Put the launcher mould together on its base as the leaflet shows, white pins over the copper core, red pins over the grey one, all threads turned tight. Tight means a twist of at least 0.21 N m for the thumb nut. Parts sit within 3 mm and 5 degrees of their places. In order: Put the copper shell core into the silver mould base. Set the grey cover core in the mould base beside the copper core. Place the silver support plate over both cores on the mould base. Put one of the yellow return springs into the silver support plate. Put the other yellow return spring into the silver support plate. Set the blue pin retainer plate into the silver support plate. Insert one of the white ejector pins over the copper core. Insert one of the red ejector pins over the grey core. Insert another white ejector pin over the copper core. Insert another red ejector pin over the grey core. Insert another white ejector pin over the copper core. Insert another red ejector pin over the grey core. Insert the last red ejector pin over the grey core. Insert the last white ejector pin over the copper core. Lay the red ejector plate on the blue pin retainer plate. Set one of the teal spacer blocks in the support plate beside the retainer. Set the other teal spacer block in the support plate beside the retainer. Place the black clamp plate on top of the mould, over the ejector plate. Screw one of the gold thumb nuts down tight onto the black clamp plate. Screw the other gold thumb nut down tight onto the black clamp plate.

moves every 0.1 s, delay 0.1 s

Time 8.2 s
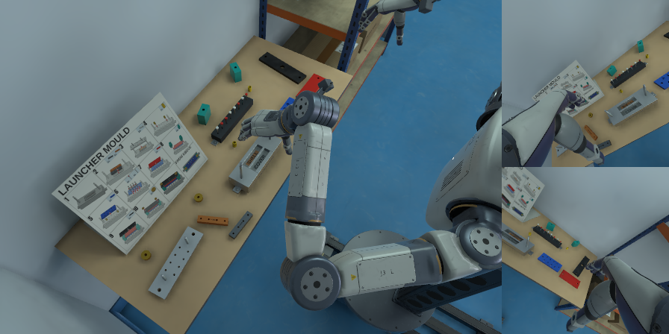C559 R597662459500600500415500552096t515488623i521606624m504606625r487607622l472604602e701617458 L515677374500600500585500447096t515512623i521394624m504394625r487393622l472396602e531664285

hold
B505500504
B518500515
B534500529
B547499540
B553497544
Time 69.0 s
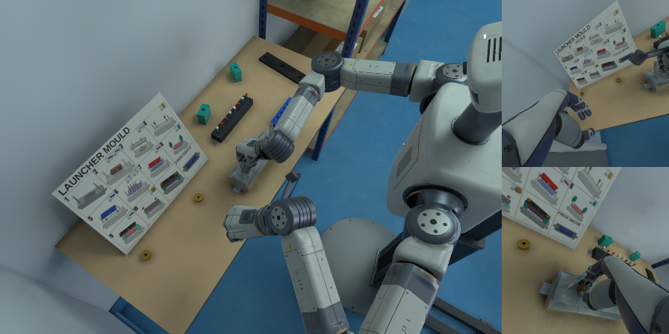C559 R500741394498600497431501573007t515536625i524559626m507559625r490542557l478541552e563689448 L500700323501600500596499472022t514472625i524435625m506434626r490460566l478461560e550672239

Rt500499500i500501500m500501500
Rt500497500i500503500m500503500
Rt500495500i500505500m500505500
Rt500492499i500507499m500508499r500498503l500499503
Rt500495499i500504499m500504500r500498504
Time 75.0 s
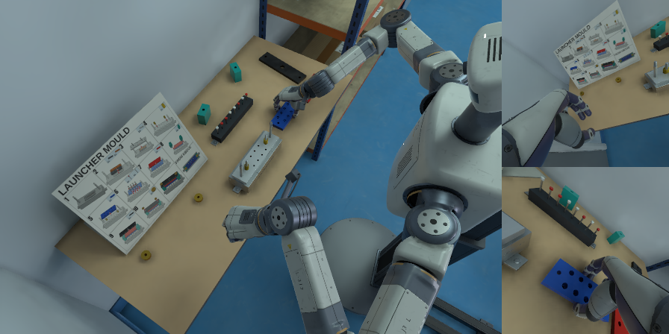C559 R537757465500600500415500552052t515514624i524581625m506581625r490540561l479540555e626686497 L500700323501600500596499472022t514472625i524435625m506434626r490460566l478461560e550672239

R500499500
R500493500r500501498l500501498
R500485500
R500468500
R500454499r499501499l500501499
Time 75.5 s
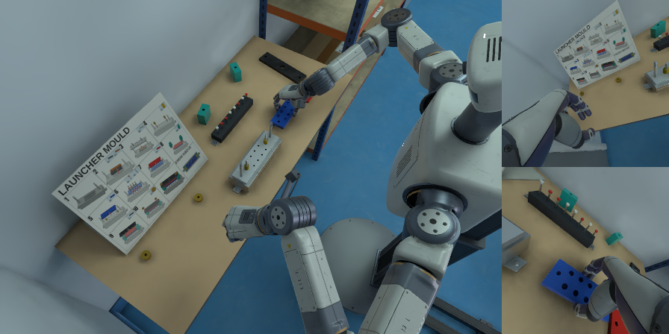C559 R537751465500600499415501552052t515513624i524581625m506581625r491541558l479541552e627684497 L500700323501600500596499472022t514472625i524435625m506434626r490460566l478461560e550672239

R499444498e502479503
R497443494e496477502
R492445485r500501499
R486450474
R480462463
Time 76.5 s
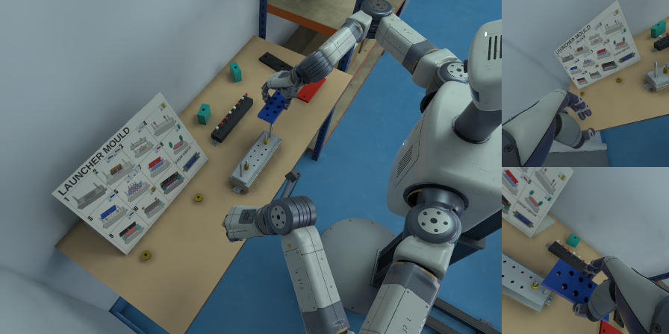C559 R522714435500600500415501552052t514513624i524581625m506581625r490542556l478541551e595672488 L500700323501600499596499472022t514472625i524435625m506434626r490460566l478461560e550672239

R473485449e450492465
R474491450e454494463
R476503452t503527494r500501499e460501463
R479519459e469509468
R486533473e481516478
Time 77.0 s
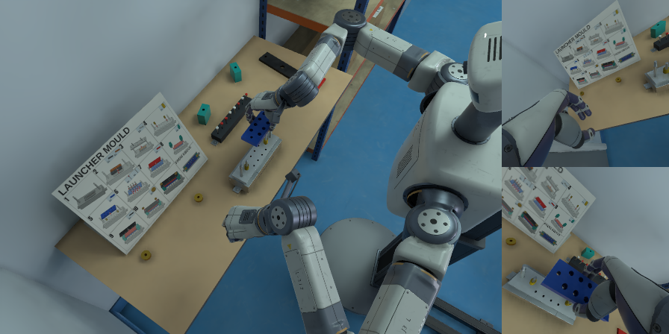C559 R510714411501600500415501552052t515514624i524581625m506581625r490543556l478541551e574671470 L500700322501600500596499472022t514472625i524435625m506434626r490460566l478461560e550671239

R493540486e492521489
R498532496e499517497
R500521499500500501500
R501509500
hold
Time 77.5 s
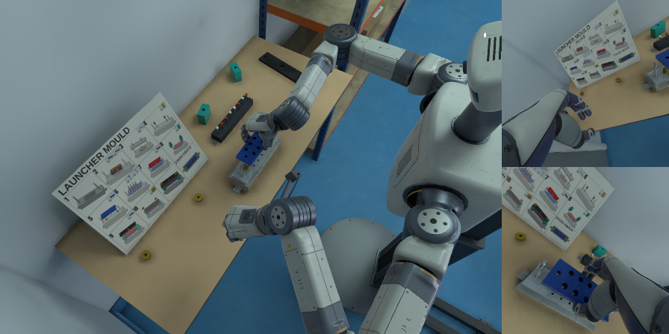C559 R508728407500600500415500552052t515514624i524581625m506581625r490543556l478541551e572678466 L500700323501600500596499472022t514472625i524435625m506434626r490460566l478461560e550672239

R500499500
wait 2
R501501500
R501504500
R501507500500500499500
R500509500
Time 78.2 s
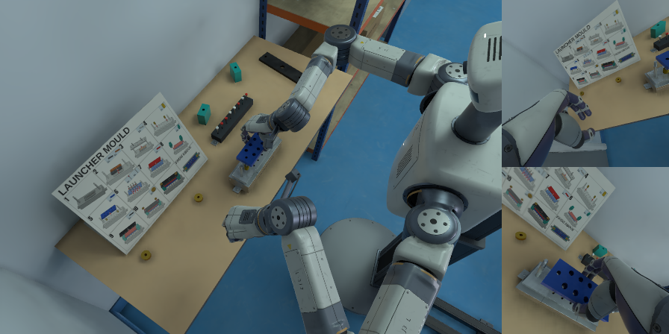C559 R508729407500600500415500552052t515514624i524581625m506581625r490543556l478541551e572679467 L500700322501600500596499472022t514472625i524435625m506434626r490460566l478461560e550672239

R500513500
R500516500
R500514500
R500510500t501520497i499489499m499490498
R500504500t500507500i500496500m500496500
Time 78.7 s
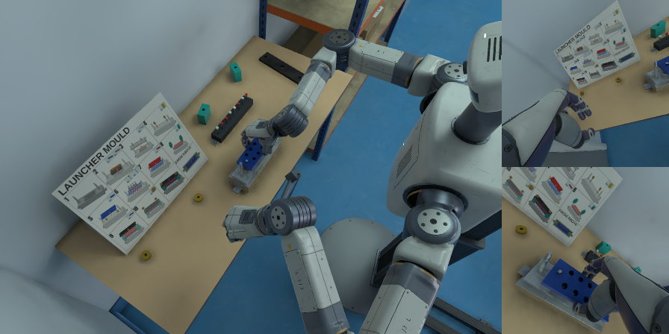C559 R508736407501600500415501552052t515514624i524581625m506581625r490543556l478541551e572683466 L500700323501600500596499472022t514472625i524435625m506434626r490460566l478461560e550672239

Rt500499500i500501500m500501500
Rt500497500i500503500m500503500
Rt500496500i500505500m500505500
Rt500493500i500507500m500507500r500500503l500499502
Rt500495500i500503500m500503500r500499504l500498505
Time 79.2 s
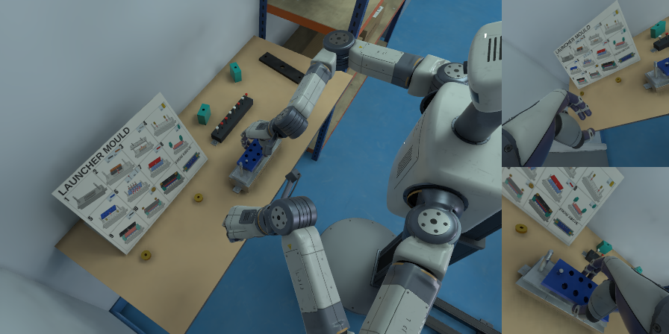C559 R508737407501600500415501552059t515510624i524584625m506584625r490543556l478541551e572683466 L500700323501600500596499472022t514472625i524435625m506434626r490460566l478461560e550672239

Rt500498500r500498507l500499504
Rr500499504
Rt500501500r500501503l500500502
Rr500500502
hold
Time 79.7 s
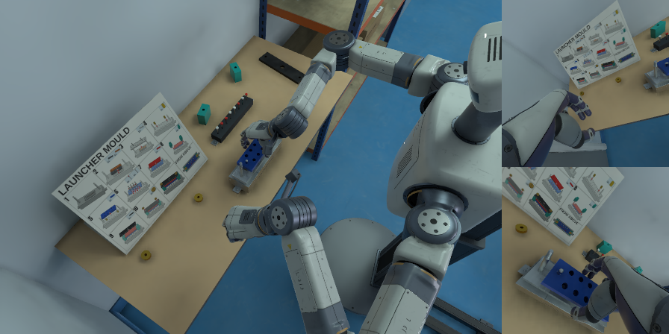C559 R508737407501600500415501552066t515506624i524587625m506587625r490541564l478540557e572683466 L500700323501600500596499472022t514472625i524435625m506434626r490460566l478461560e550672239

Rr500500502l501500502
Rr500500502
R500498500
R500495500r500499501l500500501
R500490500l500499501
R500484500e498489500
R500483500
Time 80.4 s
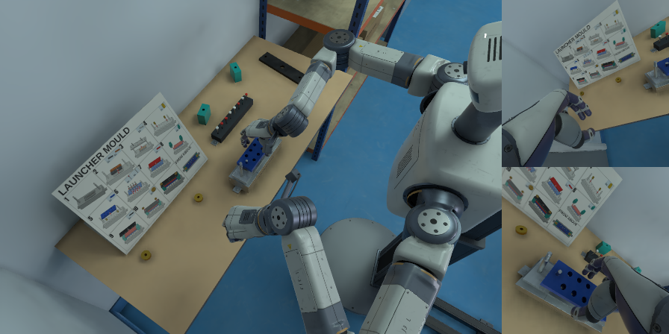C559 R508734407501600500415501552066t515506624i524587625m506587625r490541566l479539559e572683466 L500700323501600500596499472022t514472625i524435625m506434626r490460566l478461560e550672239

R500487500
R500492500
hold
hold
hold
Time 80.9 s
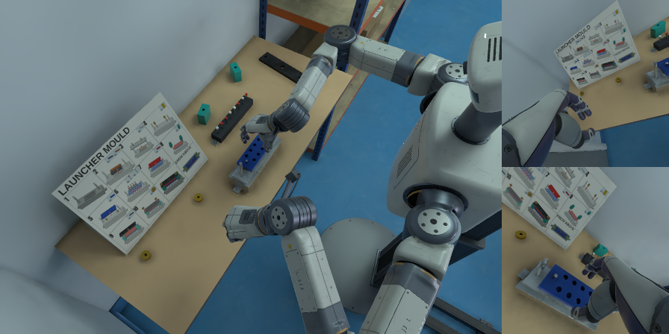C559 R508729407501600500415501552066t515506624i524587625m506587625r490540566l479539560e572679466 L500700323501600500596499472022t514472625i524435625m506434626r490460566l478461560e550672239

Ri499501500m500499500
Rt500496501i497506501m499489498
Rt500489500i495512500m499466480
Rt500484499i494515499m499461462
Rt500486498i494512498m500471458
Ri498506498m501489473
Ri498502499
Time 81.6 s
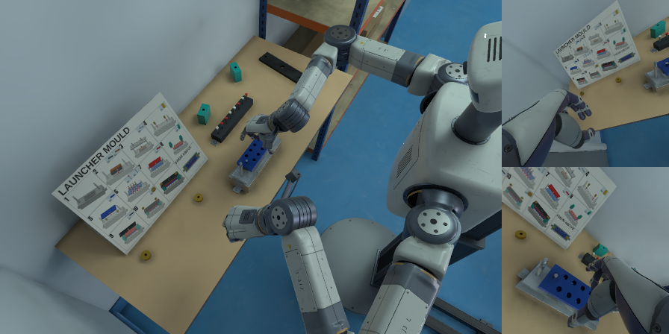C559 R508729407501600500415501552069t515491624i517604624m505546589r490540566l479539560e572679466 L500700323501600500596499472022t514472625i524435625m506434626r490460566l478461560e550672239

Rm501499494
Rm500500496
R499498501t500511502i499488501m500500497
R497493502
R489493509t500514501i500488500
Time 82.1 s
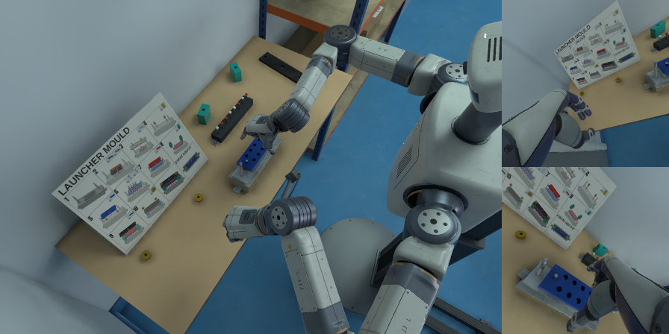C559 R508729408501600500415501552061t515493624i515597626m506543575r490540566l479539560e572679466 L500700323501600500596499472022t514472625i524435625m506434626r490460566l478461560e550672239

R479499517t500510500i500491500
R468506526t500509500i500489500
R461510532t500509500i500488500e501501501
R458512535500500501500t500509500i500489500e498500498
R457512536t500508500i500488500
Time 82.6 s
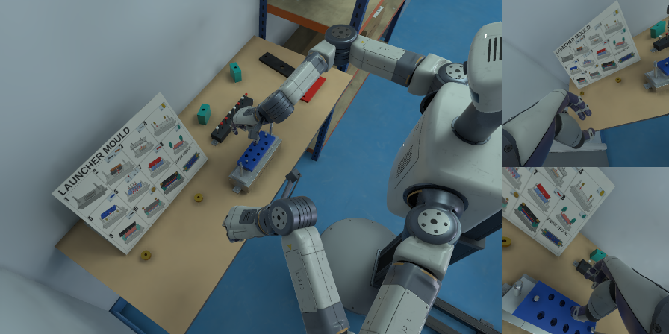C559 R496730417501600500415501552039t515508625i515580626m506543575r490540566l479539560e572679467 L500700323501600500596499472022t514472625i524435625m506434626r490460566l478461560e550672239

R458512534t500509500i500488500
R460511533t500509500i500494500
R467510527t500510500i500494500
R477506519t500505499i500497499
R487503510t501506498i501489498m500500499r500500499l500500499
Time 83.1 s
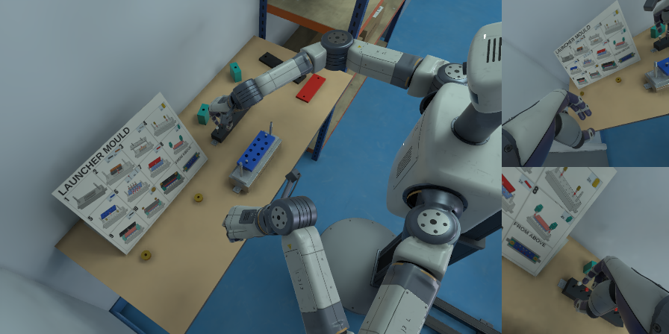C559 R476735433501600500415501552018t515522625i515567626m506543575r490540566l479539560e569681462 L500700323501600500596499472022t514472625i524435625m506434626r490460566l478461560e550672239

Rt500505500i500498500r499500500l501500500
Rt500503500
Rt499502501i499504501r500500501l500500501
Rt500502500m500500501
R500501500
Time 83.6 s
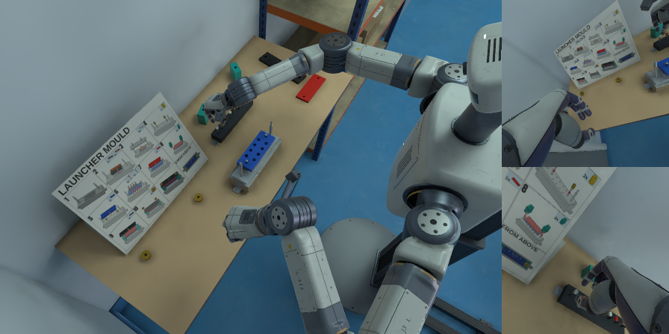C559 R472736436500600500415500552010t515528625i515563626m506543574r490540566l479539560e568682461 L500700323501600500596499472022t514472625i524435625m506434626r490460566l478461560e550672239

R500504500
R500508500e501500500
R500513499
R500515499
R500514500
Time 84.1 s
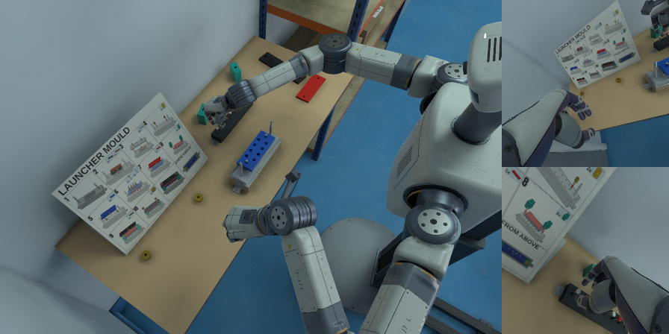C559 R472740436500600500415500552009t515530624i515563626m506543575r490540566l478539560e568682461 L500700323501600500596499472022t514472625i524435625m506434626r490460566l478461560e550672239

R500509500
hold
hold
R500500500
Rt500505500i501494500
hold
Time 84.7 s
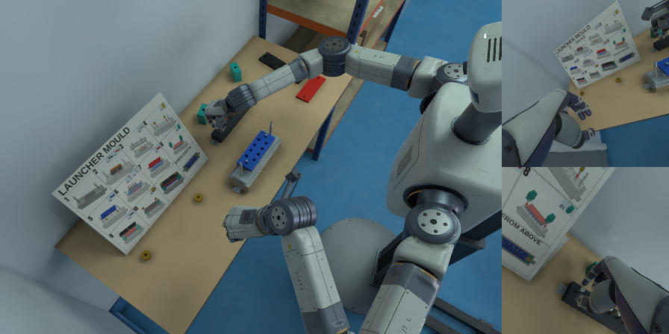C559 R472743436500600500415500552009t515530624i515563626m506543575r490540566l478539560e568684460 L500700322501600500596499472022t514472625i524435625m506434626r490460566l478461560e550672239

Rt500505500i501493500
Rt500505500i501494500
Ri501494500
Rt500503499i500495498m500500499r500500499l500500499
Rt501505498i501493497m500500497r500500497l501500497
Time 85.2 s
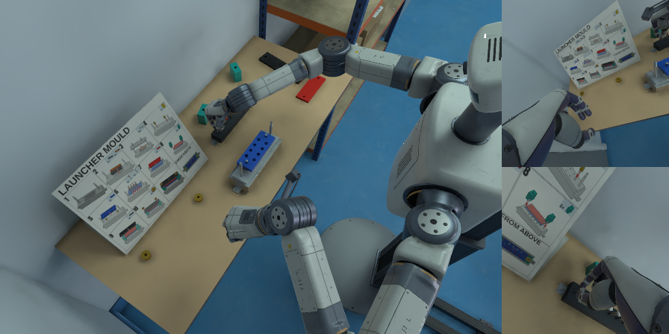C559 R472743436500600500415500552000t515535625i516556627m506543575r490540566l478539560e568684460 L500700322501600500596499472022t514472625i524435625m506434626r490460566l478461560e550672239

Rt501506497
Rt500510498i501492498m500500497r500500497l501501497
Rt500509498m500500497r500500497l501500497
hold
Rt501508498m500500497r500500497l500501498
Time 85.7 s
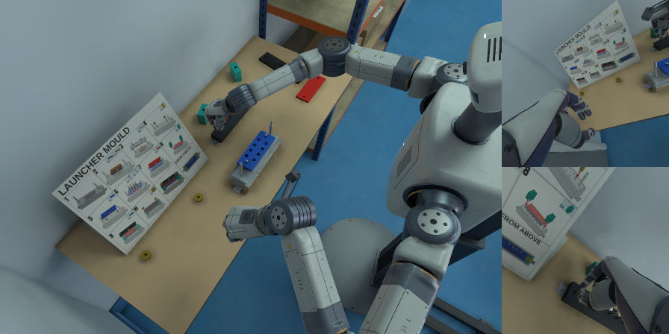C559 R472743436500600500415500552000t515536625i516556626m506543570r490540562l479539555e568684460 L500700323501600500596499472022t514472625i524435625m506434626r490460566l478461560e550672239

hold
R500499500
R500494500m500501498r500501499
R500487500
R500478500
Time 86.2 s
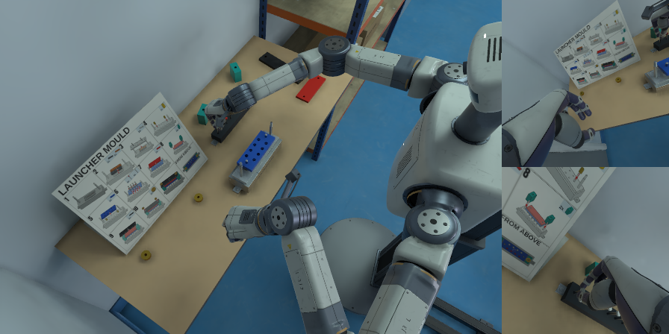C559 R472741436500600500415500552000t515536625i516556626m506544567r490541559l479540554e568683460 L500700323501600500596499472022t514472625i524435625m506434626r490460566l478461560e550672239

R501473499
R509476494
R519482487e506489511
R529483480e509489514
R536480475e509488514
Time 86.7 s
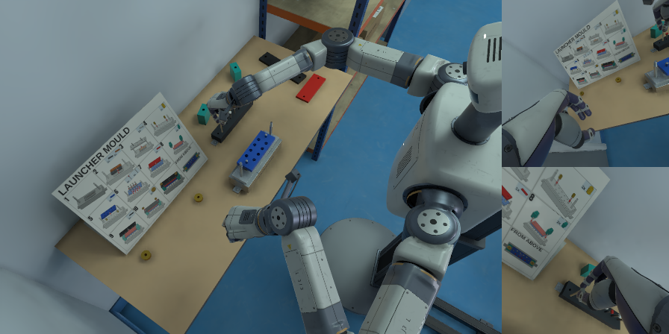C559 R477731432500600500415500552000t515536625i516556626m506544566r490541559l479540554e569679463 L500700323501600500596499472022t514472625i524435625m506434626r490460566l478461560e550672239

R540477471
R541477470
R540477470
R538480473
R532485477e502491503
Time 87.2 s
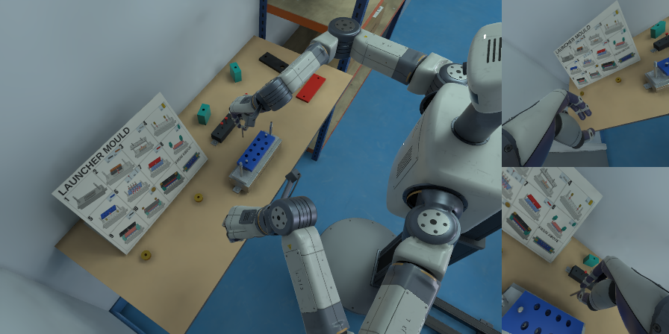C559 R497719418499600500415499552000t515536625i516556626m506544566r490541559l479540554e573674469 L500700322501600500596499472022t514472625i524435625m506434626r490460566l478461560e550672239

R524493483
R514502490
R506509495
R501508499
hold
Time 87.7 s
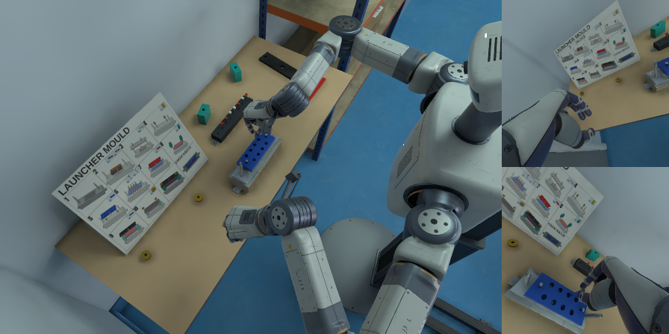C559 R506719412500600500415500552000t515536625i516556626m506544566r490541559l479540554e573673469 L500700323501600500596499472022t514472625i524435625m506434626r490460566l478461560e550671239

hold
R500500500
hold
R500502500500500501500
R500505500500500503500
R500508499500500503500
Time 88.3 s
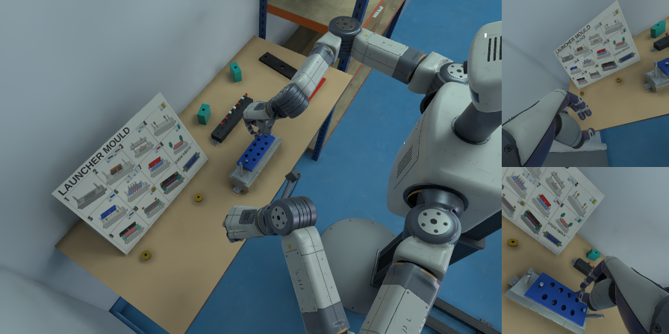C559 R506720412498600500415499552000t515536625i516556626m506544566r490541559l479540554e574674470 L500700322501600500596499472022t514472625i524435625m506434626r490460566l478461560e550671239

R500510500
R500509500
hold
hold
hold
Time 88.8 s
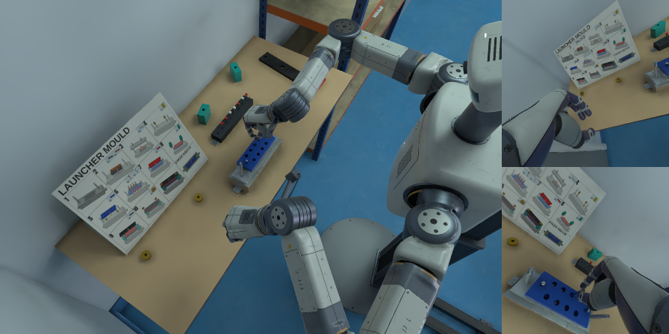C559 R506723412497600500415497552000t515536625i516556626m506544566r490541559l479540554e574676470 L500700323501600500596499472022t514472625i524435625m506434626r490460566l478461560e550671239

R500506500
R500512500
R500519500
R500521500t502508498
R500519500e500507499
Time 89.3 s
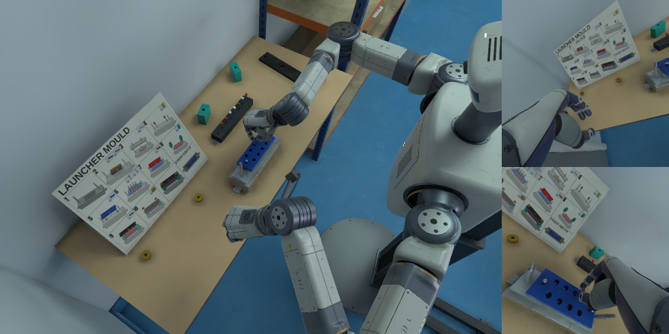C559 R506728412497600500415498552000t515536625i516556626m506544566r490541559l479540554e574678470 L500700323501600500596499472022t514472625i524435625m506434626r490460566l478461560e550671239

R500514500t502506498i501493498
R500506500t500502499i500498499
Rt499499500i500501500
Rt499497500i500503500
Rt499495500i499505500
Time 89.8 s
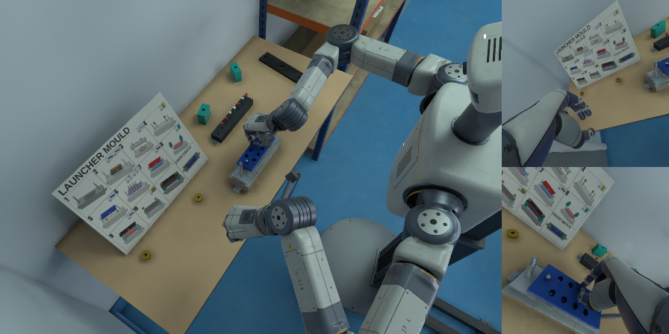C559 R506733412497600500415497552002t515534625i516558626m506544566r490541559l479540554e574681469 L500700323501600500596499472022t514472625i524435625m506434626r490460566l478461560e550672239

Rt500493500i499508499m500500502r500500502l500500502
Rt500498500i499506499m500501503r500500503l500498503
Ri500503500m500501504r500500504
Rm500500502l501499503
Ri500499500m500500502
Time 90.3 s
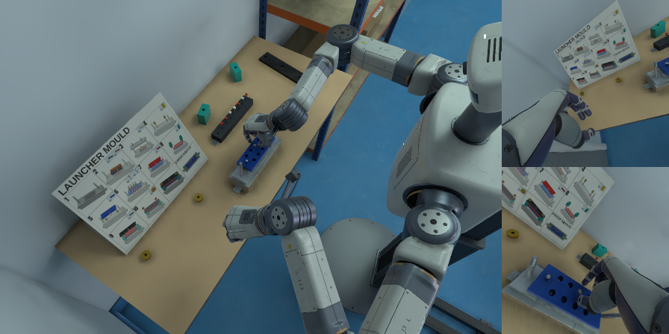C559 R506733412497600500415498552009t515530625i515564626m507545570r490541563l479538558e574681469 L500700323501600500596499472022t514472625i524435625m506434626r490460566l478461560e550672239

Rm500500502r499500502
Rl500500501
Rm500500502
Rr500499501l500500501
R499497501m500499501
R497493503
R490492510m500499501
R481496519
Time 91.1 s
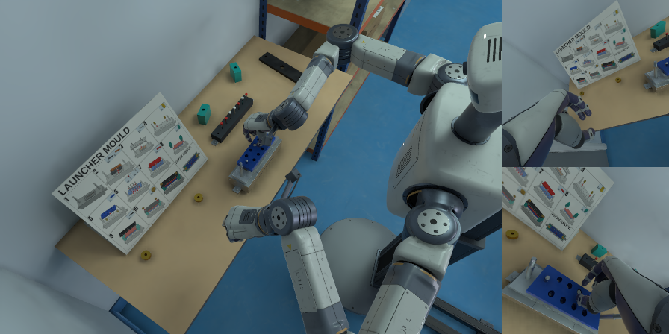C559 R505731413497600500415498552008t515530625i515563626m507544573r490540566l479539560e575680470 L500700322501600500596499472022t514472625i524435625m506434626r490460566l478461560e550672239

R471501529500500499500
R465505536e502499502
R462506539500500499500e500498500
R461506540500500499500e497498497
R462505538e495501494
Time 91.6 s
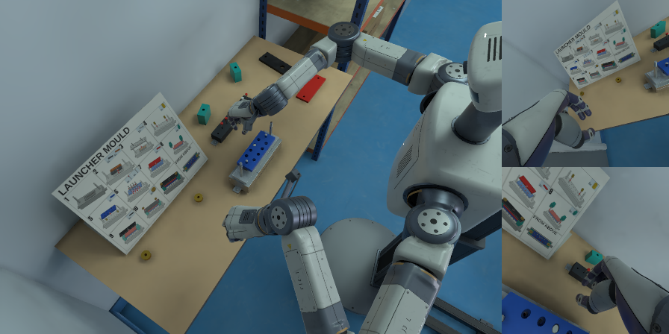C559 R489732429499600500415499552008t515530625i515563626m507544574r490540566l479539560e575679470 L500700323501600500596499472022t514472625i524435625m506434626r490460566l478461560e550672239

R466506534500500500500e493501492
R474508526500500500500
R485511514
R494510506
hold
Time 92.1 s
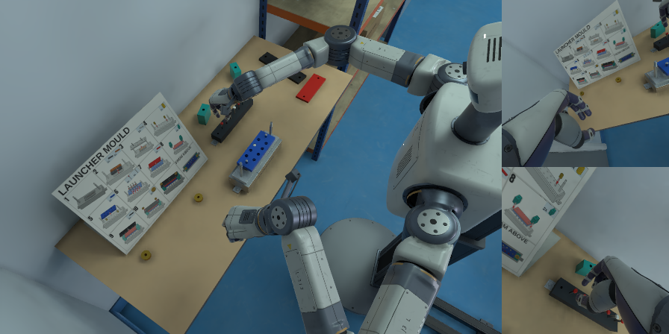C559 R476736442500600500415500552008t515530625i515563626m507544574r490540566l479539560e572680467 L500700323501600500596499472022t514472625i524435625m506434626r490460566l478461560e550672239

hold
hold
hold
R499504500
R499508500
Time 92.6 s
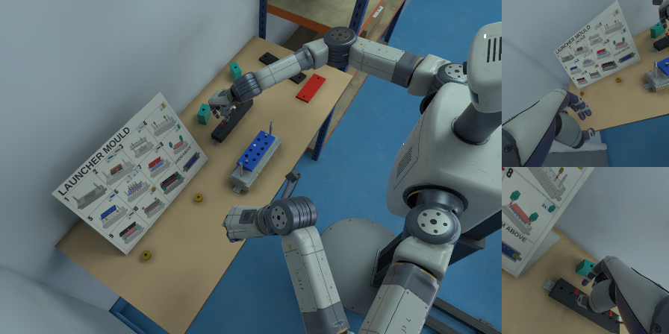C559 R476737442500600500415500552008t515530625i515563626m507544574r490540566l479539560e572681467 L500700323501600500596499472022t514472625i524435625m506434626r490460566l478461560e550672239

R500513499
R500515499
R500514499
R500509500
hold
